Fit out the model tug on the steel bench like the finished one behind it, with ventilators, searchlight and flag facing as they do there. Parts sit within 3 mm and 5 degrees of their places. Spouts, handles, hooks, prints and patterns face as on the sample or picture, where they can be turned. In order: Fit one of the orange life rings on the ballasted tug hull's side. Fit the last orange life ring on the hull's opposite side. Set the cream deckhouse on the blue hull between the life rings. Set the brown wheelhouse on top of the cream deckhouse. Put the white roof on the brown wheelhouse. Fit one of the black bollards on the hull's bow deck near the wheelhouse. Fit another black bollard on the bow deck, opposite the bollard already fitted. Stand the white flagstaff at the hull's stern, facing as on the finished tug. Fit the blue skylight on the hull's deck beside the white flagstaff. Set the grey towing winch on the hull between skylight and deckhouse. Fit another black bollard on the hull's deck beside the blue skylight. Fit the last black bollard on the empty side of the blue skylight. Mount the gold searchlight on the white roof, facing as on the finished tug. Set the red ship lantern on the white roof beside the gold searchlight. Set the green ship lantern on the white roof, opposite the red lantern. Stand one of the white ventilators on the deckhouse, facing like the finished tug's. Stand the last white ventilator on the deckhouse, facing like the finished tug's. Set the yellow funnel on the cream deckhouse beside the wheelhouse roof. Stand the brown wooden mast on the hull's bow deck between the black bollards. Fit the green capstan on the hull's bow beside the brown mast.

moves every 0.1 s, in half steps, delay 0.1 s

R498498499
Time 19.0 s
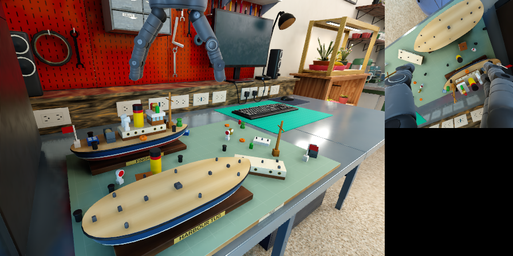C521 R491506358500600500400500499152t500408677i515590678m485590678e596397338

R501498498
R503498500 B500500502
R507498501500502500500 B500500504
R512498501 B500500506
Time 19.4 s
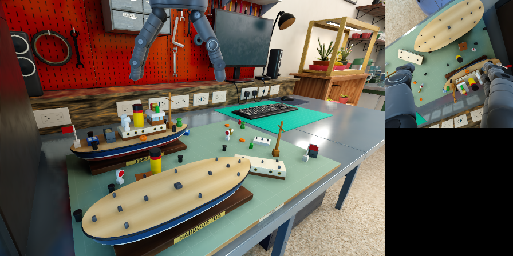C521 R491506358500600500400500498152t500408677i515590678m485590678e597397338

R516498502500504500500 B500500508
R519498505501504498500 B500500510
R524498508501504498500 B500500511
R528498509500506500500 B500500512
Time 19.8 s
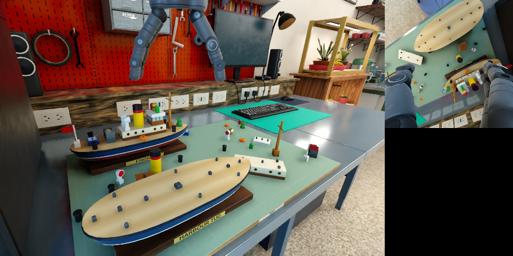C521 R491506358500600500400500499152t500408677i515590678m485590678e597397340

R533498510500506500500 B500500515
R535498510500506500500 B500500517
R539498512500508500500 B500500518
R541500512500508500500e536500503 B500500519
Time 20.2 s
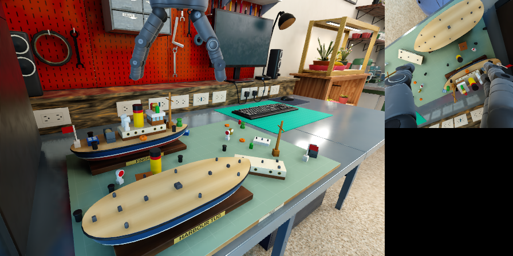C521 R492506358500600500400500499152t500408677i515590678m485590678e597397343

R543498513501508498500 B500500520
R546498513501508498500 B500500521
R549498515500508500500 B500500522
R550498517500510500500 B500500524
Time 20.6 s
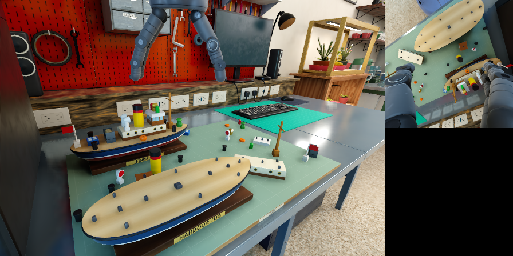C521 R492506358500600500400500499152t500408677i515590678m485590678e598397346

R553498516500510500500 B500500525
R553498516498510499500 B500500525
R555496518498510499500e550500501 B500500525
R555498518501510498500 B500500525
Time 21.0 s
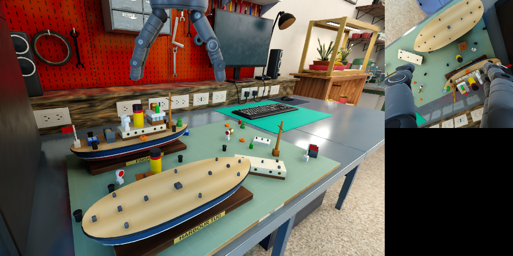C521 R491506358500600499400500499152t500408677i515590678m485590678e598398350

R555498515501510498500 B500500525
R555498518500510500500 B500500525
R555498518500510500500 B500500525
R555498518501510498500 B500500525
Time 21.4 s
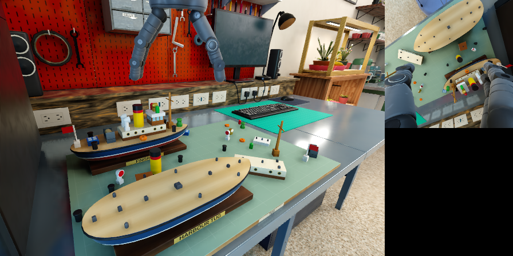C521 R491506358499600500400499499152t500408677i515590678m485590678e598398354

R553496516501510498500e550502501 B500500525
R552496515500508500500e548500500 B500500524
R550496514500508500500 B500500523
R550498514500508500500 B500500522
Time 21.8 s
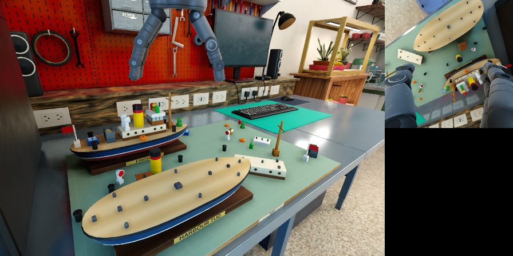C521 R491506358499600500400499498152t500408677i515590678m485590678e598399358

R546500513498508499500 B500500520
R542498515500508497500 B500500519
R539498512501508498500 B500500519
R535496510500508500500 B500500517
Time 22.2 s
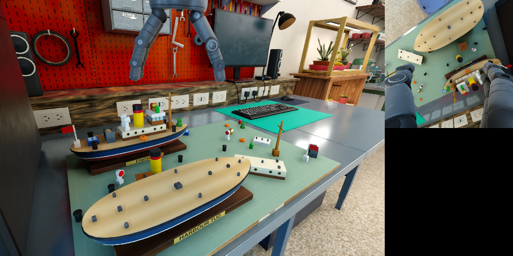C521 R491506358500600500400500498152t500408677i515590678m485590678e598400362

R534498509500506500500e536502500 B500500516
R531498509500506500500 B500500514
R525498507 B500500512
R522496504500504500500 B500500510
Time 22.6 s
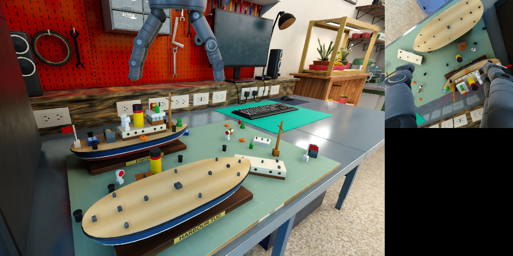C521 R491506358500600500400500499152t500408677i515590678m485590678e597400364

R516496502 B500500509
R512498501501502498500 B500500507
R509498502501502498500 B500500504
B500500502
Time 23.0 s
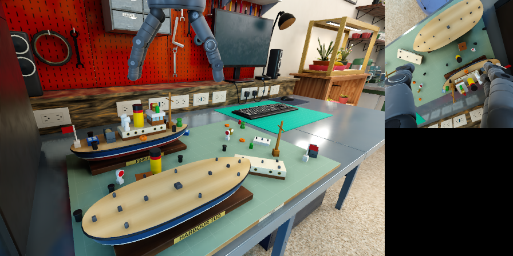C521 R490506358500600500400500498152t500408677i515590678m485590678e597401365

R502496497
hold
hold
hold
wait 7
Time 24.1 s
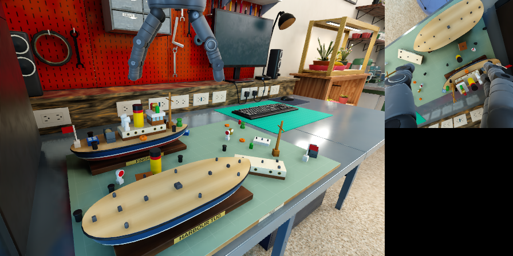C521 R491506358500600500400500498152t500408677i515590678m485590678e597401365

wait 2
R504502501t500506500i500494500m500494500e506498499
R509506507t500512500i500488500m500488500e511490496
R519514518500498500500t500511500i500489500m500489500e517484491
R527524527500496500500t500510499i500490499m500490499e523478487
R542540543500492500500t500507499i500489499m500489499e532486492
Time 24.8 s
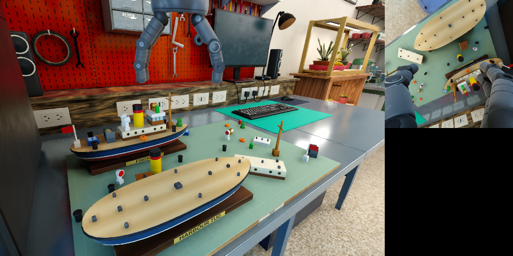C521 R493508360500600500400500498138t500419677i515579679m485579679e598398364

R554550558500486500500t500506500i500489500m500489500e543510503
R564562568500476500500t500506500i500488500m500488500e551534512
R569564571502468501500t500507500i500487500m500487500e553542514
R569564571502462501500t500508500i500488500m500488500e558554517
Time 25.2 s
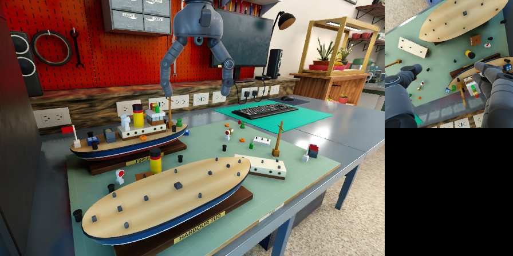C521 R503519372500600499401500487117t500427677i515567678m485567678e607399364

R567562570503460500500t500508500i500488500m500488500e555556518
R565564569501458498500t500508500i500488500m500488500e546548513
R567562567501458498500t500509500i500488495m500488495e539538508
R565562569503458500500t500509500i500488490m500488490e538538507
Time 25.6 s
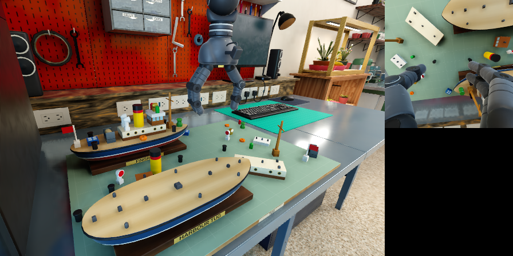C521 R518533387500600499409500459092t500437677i515552678m485552678e618408367

R567564570503458500500t500510500i500487483m500487483e549562513
R569564571502460501500t500509500i500489487m500489487e546568513
R569564571502462501500t500511493i500490492m500490492e538562510
R567562570503470500500t500512488i500490497m500490497e533552506
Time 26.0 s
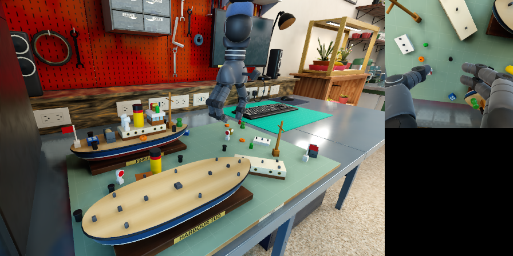C521 R532547402500600499425499434064t500448677i515534663m485534663e627419368

R560556562503478500500t500512485i500494499m500494499e532564507
R549548551501486498500t500512488i500495500m500495500e529566508
R536540538501492498500t500510493
R524528524t500508497
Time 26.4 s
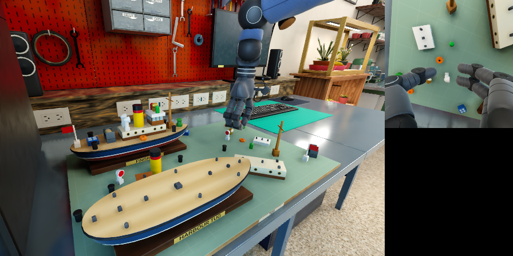C521 R545559416500600499437499422039t500464662i515526660m485526660e634430370

R513520513t500506499
R506514505t500494503
R502510501502500501500t500503500
R500504497
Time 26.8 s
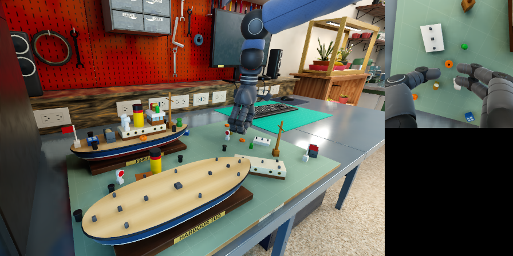C521 R549565420500600500438500421031t500471659i515524660m485524660e634434370

R500500497
hold
hold
hold
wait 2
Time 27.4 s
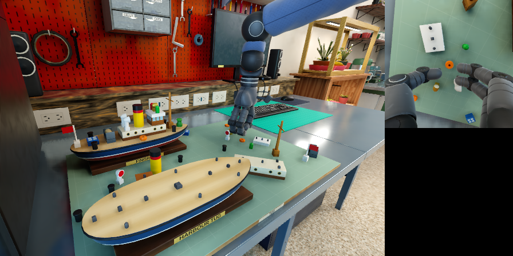C521 R549566421500600500438500421028t500474658i515524660m485524660e635435370

hold
hold
R498494496
R498492496
hold
R498496496
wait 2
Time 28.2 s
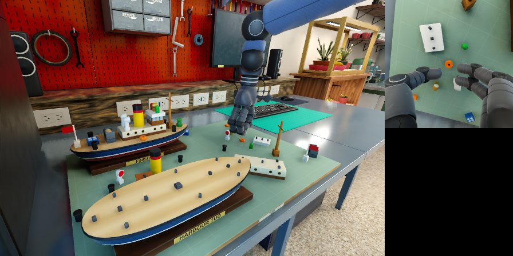C521 R549565420500600500438500421028t500474658i515524660m485524660e635435370

R500500497
R500508497
R498520499
R497532500
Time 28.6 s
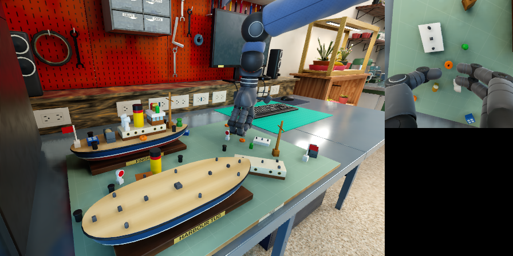C521 R549567420500600500438500421028t500474658i515524660m485524660e635435370

R497534500
R500530497
R500518497
R498510496
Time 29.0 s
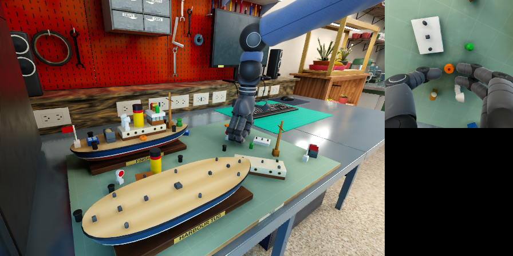C521 R548574421500600500438500421028t500474658i515524660m485524660e633439371

hold
hold
hold
Rt500504500i500495500m500495500
hold
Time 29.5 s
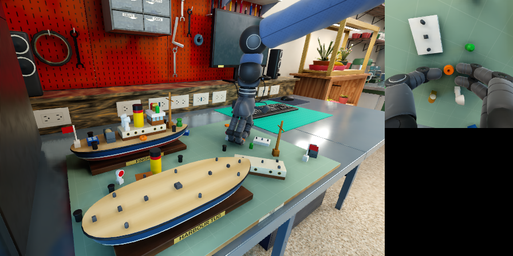C521 R548575420500600500438500421027t500474658i515524660m485524660e633440372

Rt500504500i500495500m500495500
Rt500503500i500495500m500495500
R500498497t500503500i500495500m500495500
Rt500503500i500495500m500495500
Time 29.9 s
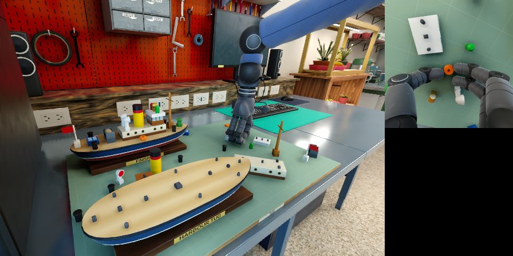C521 R548575421500600500438500421017t500478659i515518660m485518660e633440372

Rt500499500i500499500m500495500
Ri500501500m500495500
Rm500495500
Rm500495500
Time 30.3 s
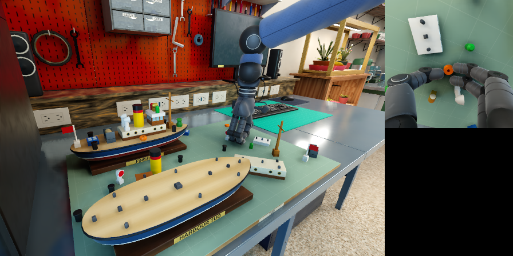C521 R548575421500600500438500421014t500478659i515517660m485512660e633440372

Rm500495500
Rt500503499i500499499m500500499
Rt500505499i500497499m500500499
Rt500506498i500496499m500500499
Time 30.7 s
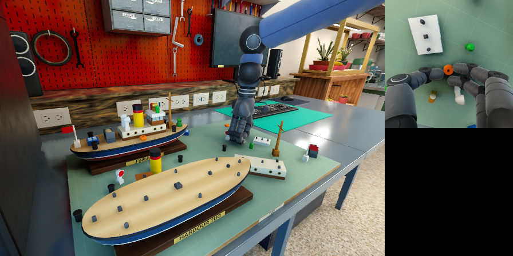C521 R548575421500600500438500421011t500479658i515517660m485508659e633440372

R500498497i500496499m500499499
Rt500505498i500494498m500498499
Rm500498499
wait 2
R500490497
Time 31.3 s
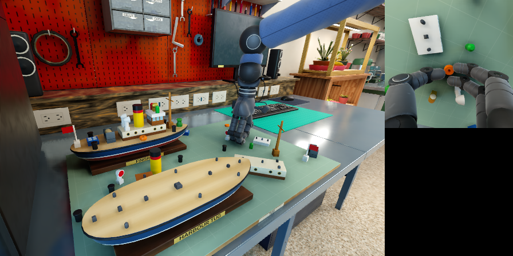C521 R548575421500600500438500421008t500481658i515518660m485507658e633440372

R498480496e494492501
R491460488e497478498
R483444476
R465436450t500502500m500500501
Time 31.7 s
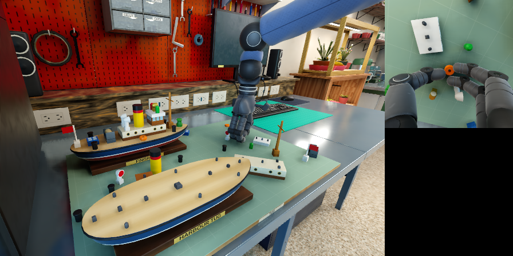C521 R548572420500600500438500421008t500482658i515518660m485507658e633438371

R448438424t500501500i500495498m500501501
R428448403498498499500t500502500i500494498e472476503
R421462390498496499500t500503499e457478507
R414472382m500499500e447482509
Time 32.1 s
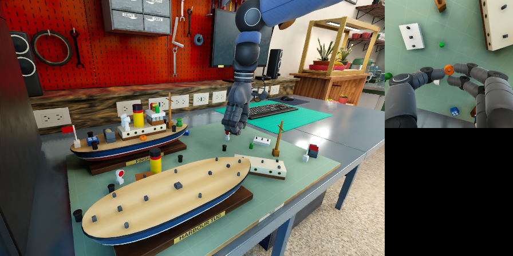C521 R540561409500600501438500421008t500481659i515517660m485507659e632432371

R414480382497496500500t500504498e443492511
R414482379497496500500i500494497m500498499e435494512
R416484381497496500500e427496512
R414482379t500505498i500493497e423496511
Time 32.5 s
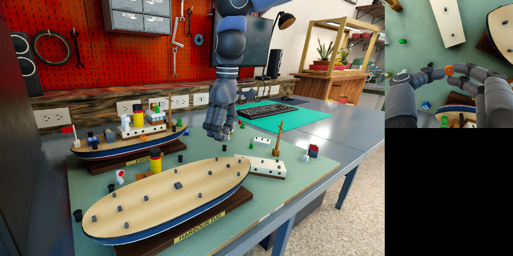C521 R521556382500600500441500419007t500482659i515516661m485506659e620428373

R414484382497496500500m500499500e417494509
R418484385e414494506
R421486390e411498504
R435488408e428500502
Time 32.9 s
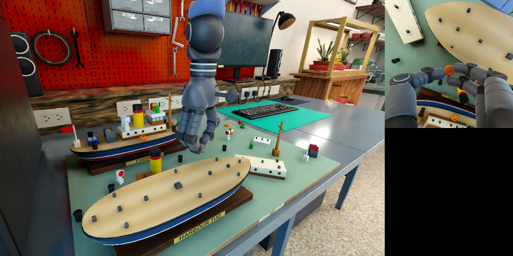C521 R503552358500600499443500418006t500482659i515517661m485505658e601425374

R450494428t500504498e442502500
R465498450e462504500
R476504466499498502500t500503499i500494497m500501501e472510501
R486508482t500502499e486512502
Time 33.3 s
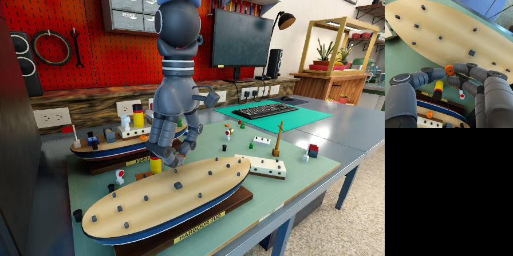C521 R493551344500600499443500418006t500482659i515517661m485505658e587425374

R491508488
R497504495m500501500
R498500496
hold
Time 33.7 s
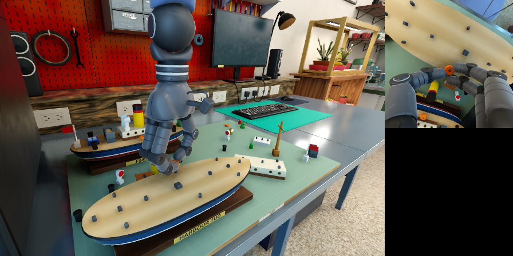C521 R490553340500600499443499418007t500482659i515516661m485506659e584426374

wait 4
R500500497
R501502498
R502504497
R502506497
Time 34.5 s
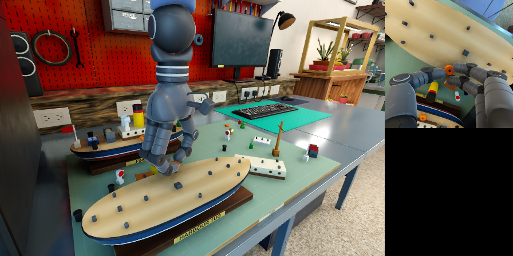C521 R490554340500600499443499418007t500482659i515516661m485506659e584426374

R501506496
R500504497
R500506497
R500508497t500503499
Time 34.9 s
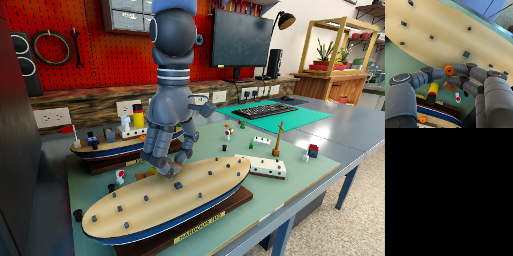C521 R491555340500600499443499418007t500482659i515516661m485506659e584427374

R498512499t500503499i500494498m500499500
R498514499t500504499
R500516497i500494498m500498499
R500514497
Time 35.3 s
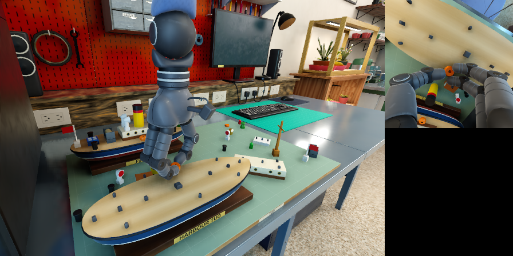C521 R490556340500600499443499418006t500482658i515516659m485506659e584428375

hold
Rt500506498
R498498499t500505498i500493498
R498494499
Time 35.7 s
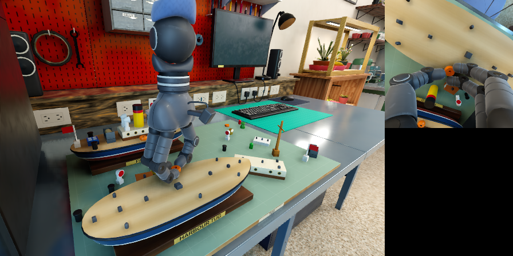C521 R491558340500600498443499418006t500483658i515517660m485505658e584429375

hold
hold
hold
Rt500502499i500496499
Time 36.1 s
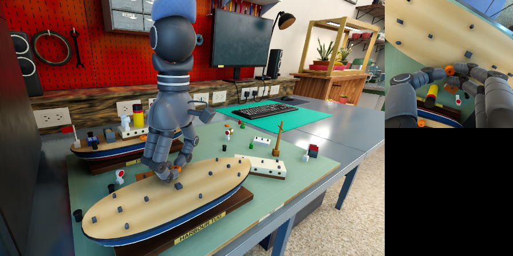C521 R491557340500600499443499418006t500483658i515518661m485505658e584429375

R498496499t500499500i500499500
R498494499t500498500i500501500m500502500
R500494497t500497500i500503499m500503500
R500490497t500496500i500504499m500505500
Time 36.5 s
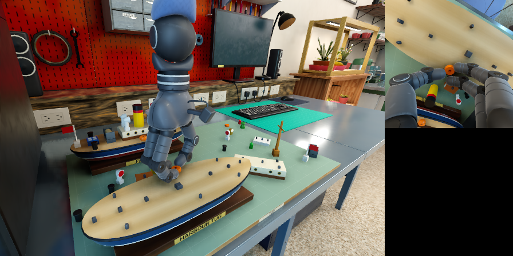C521 R490557340500600499443499418008t500482658i515519662m485505658e584429375

R500488497t500493500i500507499m500513501
R498484493m500516501
R497486488i500502499m500514501
R493486479m500508501
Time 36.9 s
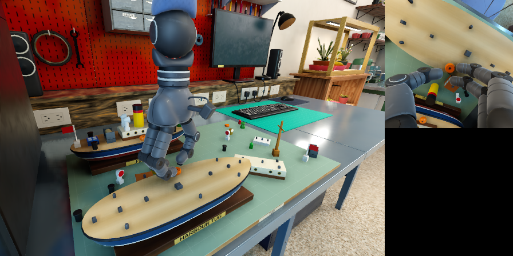C521 R490555340500600499443499418022t500475658i515525661m485516659e584428374

R491490473
R489494469e484494498
R491498473
R495504481
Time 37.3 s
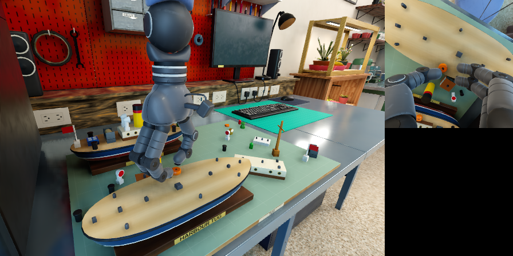C521 R489553336500600499443499418028t500474658i515525660m485524660e581426374

R497510490
R500512497
R498510499
R500506497
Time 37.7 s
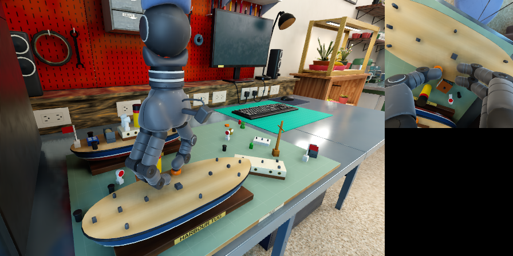C521 R488555334500600499443499418028t500474658i515525660m485524660e579427374

hold
R500498497t500499502
R500494497
Rt500498502
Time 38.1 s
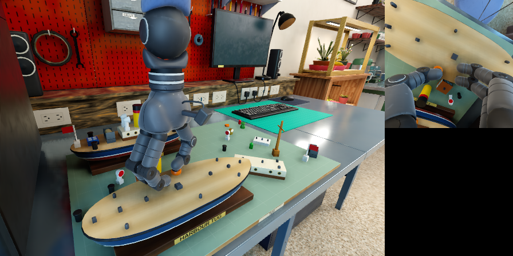C521 R488556334500600499443499418027t500475657i515525660m485524660e579428374

Rt500498502
hold
hold
R498490499
R502482504
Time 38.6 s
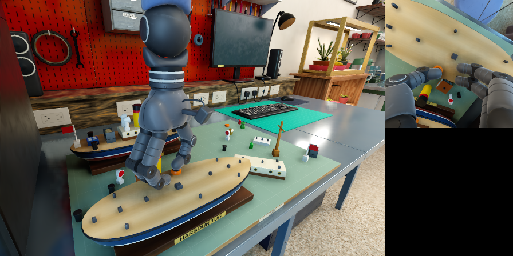C521 R488555334500600499443499418028t500474659i515525660m485524660e579427374

R508476519
R516478538t500501499
R527488567
R537498592e566502503
